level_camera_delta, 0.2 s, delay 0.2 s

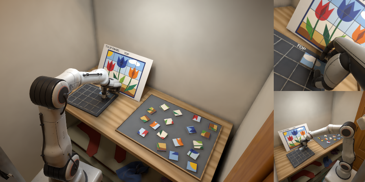R -165 835 986, -9 99 6, 47 -1 88, 24, tips 24 35 155, 24 97 157, 9 64 89, -15 61 80, -31 59 72. Base. Camera 858, 2 62 78, 100 -4 0

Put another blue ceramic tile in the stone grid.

R500500500499500499497t500501500i500500501m500500500r500500500l501500500
